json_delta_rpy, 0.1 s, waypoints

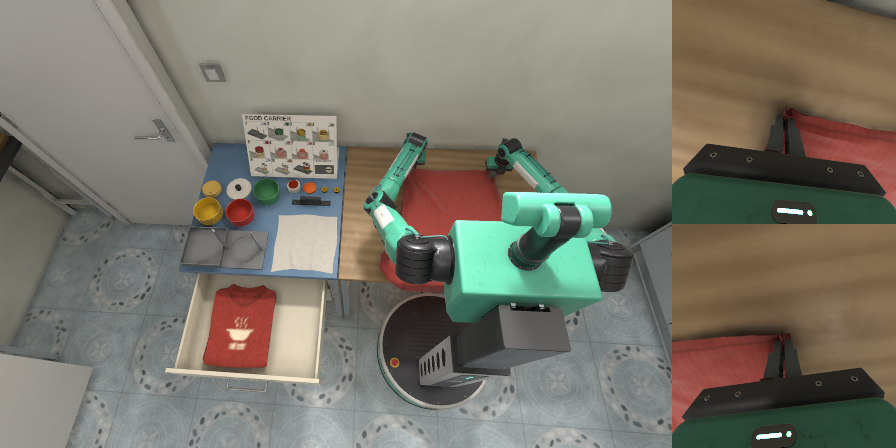R 700 -202 193, 5 0 -100, 0 -100 0, 4. L 724 179 194, 4 0 -100, 0 -100 0, 4. Base. Camera -301 405 1625, 45 7 -89, 6 -100 -5

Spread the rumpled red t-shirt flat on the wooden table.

{"right": {"position": {"x": 13.1, "y": 5.5, "z": -0.3}, "rotation": {"roll": 0.0, "pitch": -1.1, "yaw": 0.0}, "grip": 0.05}, "left": {"position": {"x": 8.9, "y": 4.7, "z": -0.2}, "rotation": {"roll": 0.0, "pitch": -0.2, "yaw": 0.0}, "grip": 0.00}, "base": {"forward": -0.2, "left": 0.0, "turn_left": 0.0}}
